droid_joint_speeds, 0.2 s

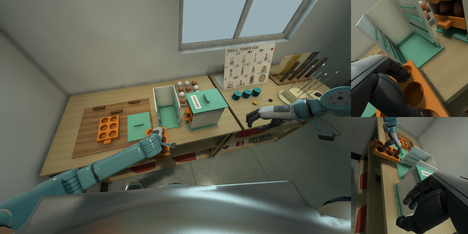R joints 2 104 -26 119 129 -31 -63, 341 -353 253, 3 2 -100, 51 86 3, 25, tips 15 27 125, 21 67 125, 5 67 125. L joints 24 22 -66 106 -6 -79 78, 385 57 65, 1 -11 -99, -99 -13 1, 60, tips 15 -7 125, 22 -81 125, 4 -82 125. Torso joints 410. Base. Head -3 55. Camera 110 -4 675, 57 -3 -82, -5 -100 0

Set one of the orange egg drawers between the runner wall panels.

[0.00, 0.01, 0.00, 0.01, 0.00, 0.00, 0.01, 0.73, 0.000, 0.000, 0.000, 0.000, 0.000, 0.000, 0.000, 0.000, 0.000, 0.10, -0.68, -0.17, -0.51, -0.21, -0.19, 0.07, 0.53, 0.000, 0.000, 0.000, 0.000, 0.000, 0.000, 0.000, 0.000, 0.000, -0.002, 0.000, 0.000, 0.00, 0.00, 0.00]
